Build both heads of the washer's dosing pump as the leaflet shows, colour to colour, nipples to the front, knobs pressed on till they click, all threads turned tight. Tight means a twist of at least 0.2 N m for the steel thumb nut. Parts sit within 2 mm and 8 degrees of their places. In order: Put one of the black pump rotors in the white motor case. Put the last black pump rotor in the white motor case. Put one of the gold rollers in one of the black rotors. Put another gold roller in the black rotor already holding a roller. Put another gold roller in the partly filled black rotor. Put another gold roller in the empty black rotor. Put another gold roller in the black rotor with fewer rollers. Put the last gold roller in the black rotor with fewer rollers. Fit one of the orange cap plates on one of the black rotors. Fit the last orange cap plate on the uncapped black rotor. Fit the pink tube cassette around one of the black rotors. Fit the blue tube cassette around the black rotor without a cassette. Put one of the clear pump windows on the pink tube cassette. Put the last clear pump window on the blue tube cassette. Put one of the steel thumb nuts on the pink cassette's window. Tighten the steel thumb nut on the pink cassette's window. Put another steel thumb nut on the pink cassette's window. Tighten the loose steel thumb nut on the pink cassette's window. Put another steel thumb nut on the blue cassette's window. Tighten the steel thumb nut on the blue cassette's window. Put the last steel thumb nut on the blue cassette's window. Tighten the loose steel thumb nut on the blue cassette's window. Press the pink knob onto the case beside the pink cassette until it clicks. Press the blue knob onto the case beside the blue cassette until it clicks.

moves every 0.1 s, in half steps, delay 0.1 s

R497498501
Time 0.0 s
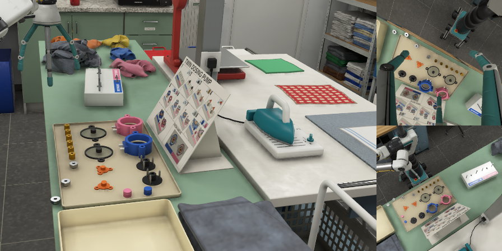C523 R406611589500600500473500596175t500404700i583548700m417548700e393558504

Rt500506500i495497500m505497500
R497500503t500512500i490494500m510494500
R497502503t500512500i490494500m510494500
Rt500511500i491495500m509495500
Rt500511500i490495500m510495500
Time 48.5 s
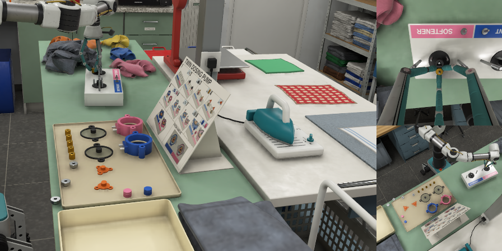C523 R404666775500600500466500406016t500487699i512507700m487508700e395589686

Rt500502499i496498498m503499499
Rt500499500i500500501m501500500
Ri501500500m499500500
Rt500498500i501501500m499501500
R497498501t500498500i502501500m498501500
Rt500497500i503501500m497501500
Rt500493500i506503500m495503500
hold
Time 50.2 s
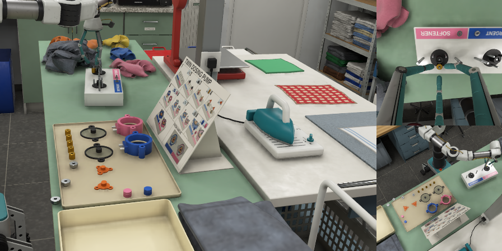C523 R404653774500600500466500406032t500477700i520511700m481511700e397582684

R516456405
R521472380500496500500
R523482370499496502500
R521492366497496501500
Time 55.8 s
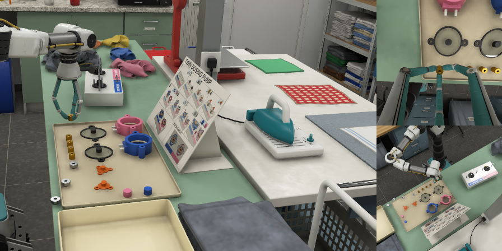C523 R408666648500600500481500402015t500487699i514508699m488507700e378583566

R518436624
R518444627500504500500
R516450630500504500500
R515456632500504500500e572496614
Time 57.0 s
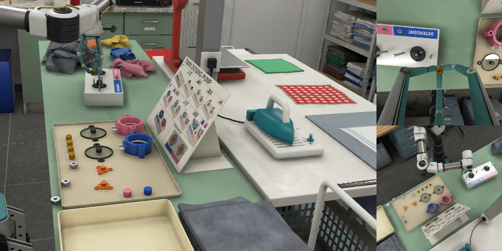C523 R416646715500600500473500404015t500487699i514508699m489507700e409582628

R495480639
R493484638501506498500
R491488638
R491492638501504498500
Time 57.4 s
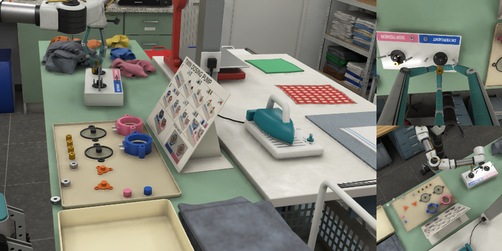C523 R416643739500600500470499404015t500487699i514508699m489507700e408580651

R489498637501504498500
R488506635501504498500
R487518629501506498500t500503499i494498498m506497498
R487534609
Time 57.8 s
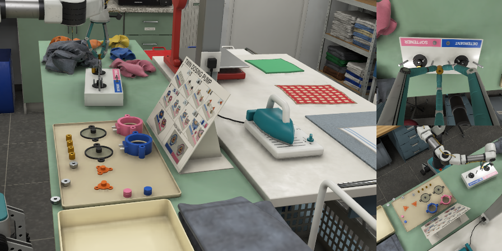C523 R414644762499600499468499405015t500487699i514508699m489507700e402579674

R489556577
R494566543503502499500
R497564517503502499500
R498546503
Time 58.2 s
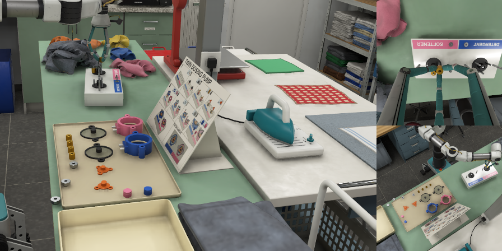C523 R413654772499600499467499406015t500487699i513508699m489507700e396583684

hold
R496506500501500498500
hold
hold
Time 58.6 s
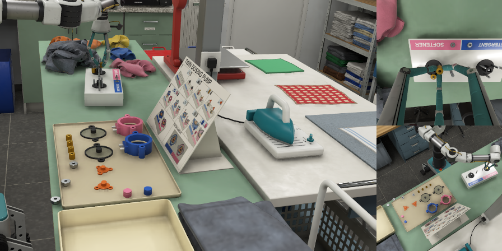C523 R413658772500600500466500406015t500487699i513508699m489507700e397585684

R497498501
hold
R496500502
R494502503
R494506503
R495508501
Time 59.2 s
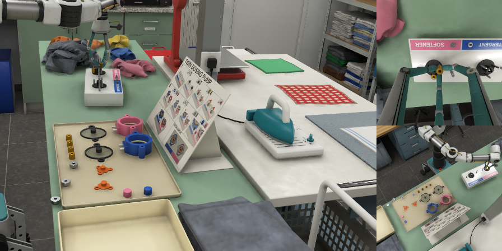C523 R413658772500600500466500406015t500487699i513508699m489507700e396585684

R496510502
R497510501
hold
hold
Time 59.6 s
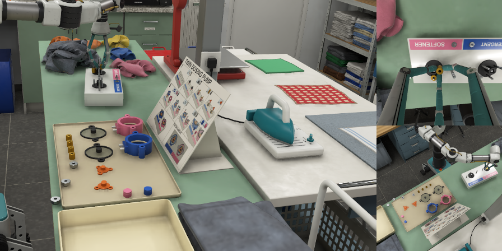C523 R413660772500600500466500406015t500487699i513508699m489507700e396586684

hold
R497506501
R496514500
R497522498
R498522499
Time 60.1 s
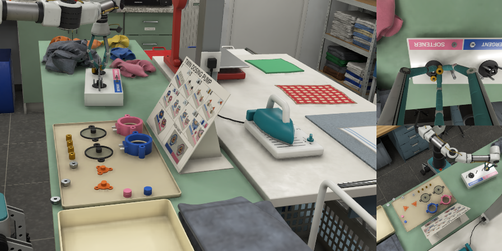C523 R413662772500600500466500406015t500487699i513508699m489507700e396587684

R498520499i495496498m506498498
R497514501
hold
R497502501
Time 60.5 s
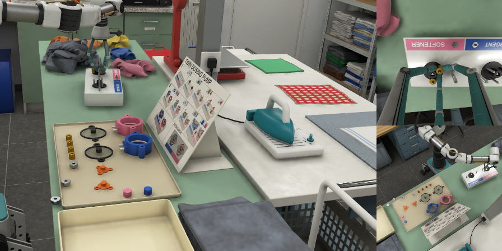C523 R413665772500600500466500406015t500486699i514507699m489507700e396589684

hold
Ri494498498m505497498
hold
hold
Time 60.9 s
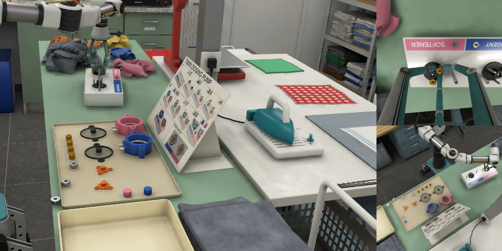C523 R413666772500600500466500406015t500487699i514508699m489507699e396589684

hold
Rt500502500i495498499m504497499
Rt500501500i498499500m501499500
Rt500499500i501500500m500501500
Ri501501500m499501500
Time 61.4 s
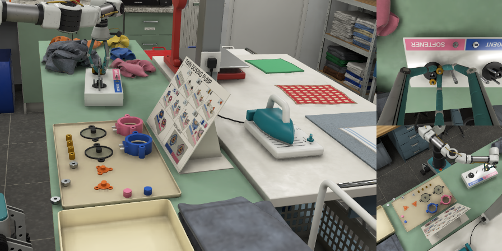C523 R413666772500600500466500406017t500486699i515508700m488508700e396589684

Rt500498500i502501500m498501500
Rt500497500i502501500m498501500
Rt500494500i505503500m494503500
Rt500495500i503502500m494503500
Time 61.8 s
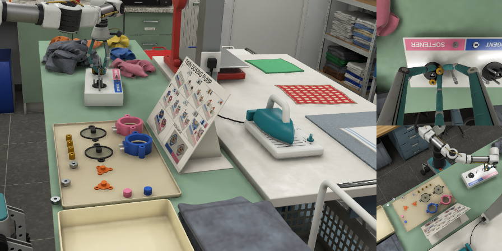C523 R413666772500600500466500406024t500482699i518510700m485509700e396589684

Rt500496500
hold
R497494501
R497478501
R497458501
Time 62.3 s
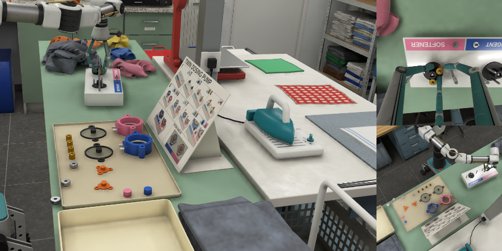C523 R413665772500600500466500406032t500478699i519511700m481512700e396589684

R497430501
R496412495
R496412475500498500500
R495428446
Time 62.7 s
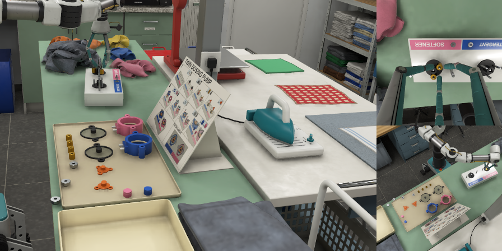C523 R413654772500600500466500406032t500478699i519511700m481512700e398582683

R495450409500496500500
R494468383499496502500
R495480367499496502500
R493490361497496501500
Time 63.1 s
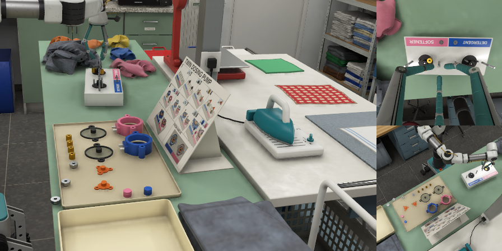C523 R413646757500600501468501405032t500478699i519511700m481512700e405580664

R493496361497496501500
R491502360497496501500
R493506361499496502500
R493508361499496502500
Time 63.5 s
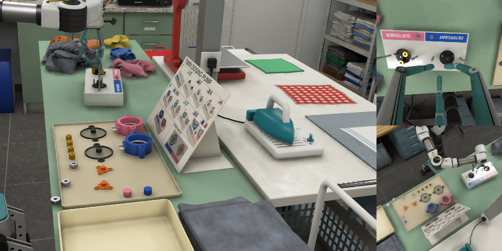C523 R412646733501600501471501404032t500478699i519511700m481512700e409581641

R494510360499496502500
R493512361497496501500
R493516361497496501500
R493518361497496501500
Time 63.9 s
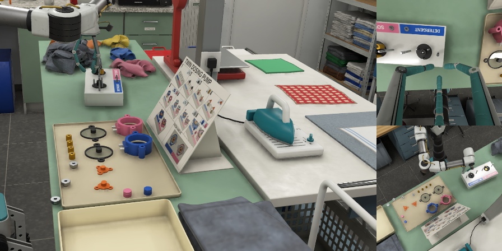C523 R411648709501600501473501404032t500478699i519511700m481512700e407583617

R493520361499496502500
R493520361499496502500
R492522363499494502500
R494524364
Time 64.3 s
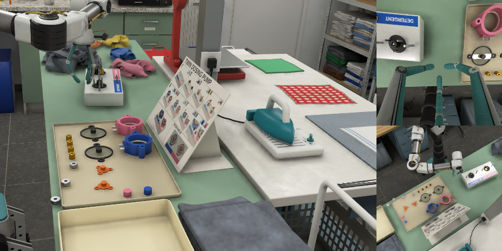C523 R411652685500600501475501403032t500478699i519511700m481512700e399584594

R494528364497496501500
R494532364497496501500
R493534366
R493538366500496500500
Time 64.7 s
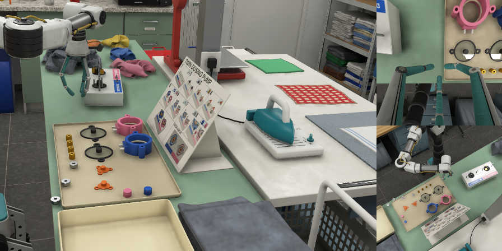C523 R410657662500600500478500402032t500478699i519511700m481512700e385584574

R494544369500496500500
R493550373500494500500
R493558385
R496562400498496499500
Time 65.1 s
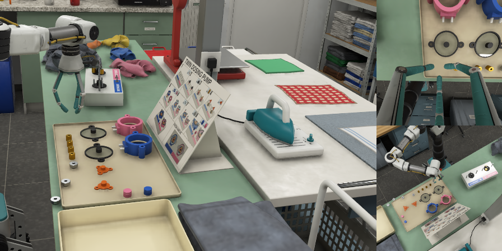C523 R409665639500600500481500402032t500478699i519511700m481512700e369581559

R497560431498496499500
R498552457
R497532482
R497516494500498500500
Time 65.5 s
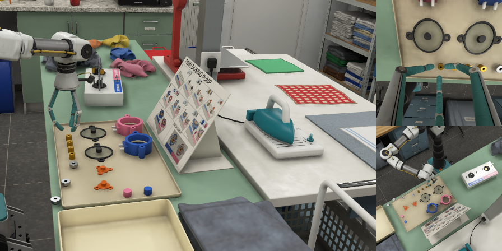C523 R409675627500600500483500402032t500478699i519511700m481512700e363580555

hold
hold
hold
R500510504
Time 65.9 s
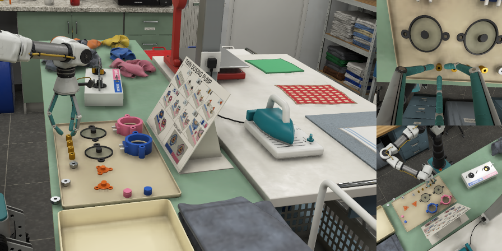C523 R409676627500600500483500401032t500478699i519511700m481512700e363580555

R500522507
R499526506
R498522503
hold
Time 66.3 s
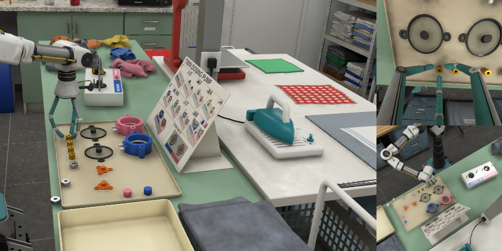C523 R409680627500600500483500401032t500478699i519511700m481512700e365581556

R497504501
hold
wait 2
Rt500502500i497499500m503498500
Rt500505500i495498500m505497500
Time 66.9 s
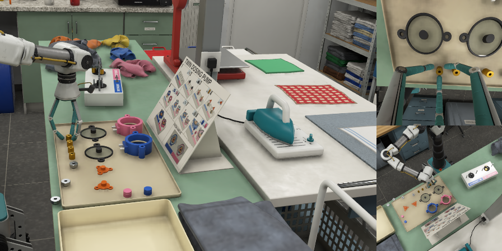C523 R409681627500600500483500401031t500478699i519511700m481512700e365581556

Rm505497500
Rt500505500i496497500m505497500
Rt500505500i496497500m505497500
Rt500505500i496497500m505496499
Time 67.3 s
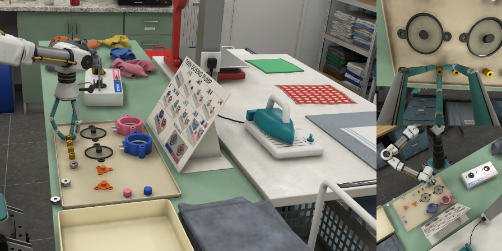C523 R409681627500600500483500401019t500484699i514508700m487508700e365581556

Rt500501500i499500500m500499499
Rt500503498i494497497m507496497
R498494503t500504498
R497472505
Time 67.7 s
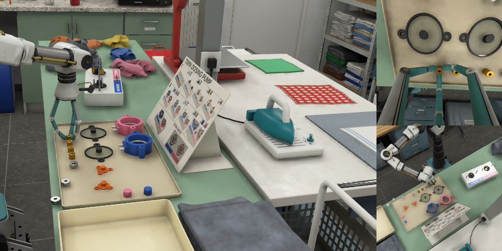C523 R409681627500600500483500401016t500486699i512507699m488507700e365581556

R497446512500502500500
R498424538i495497499
R497414568500504500500
R499418601500504500500e563508546
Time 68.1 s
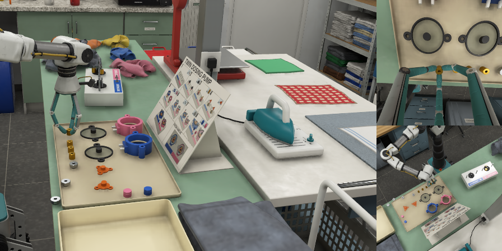C523 R409673630500600500483500402016t500486699i513507699m488507700e367581557

R499426620e581508564
R500436630500504500500
R500444634498504499500
R499450636500506500500
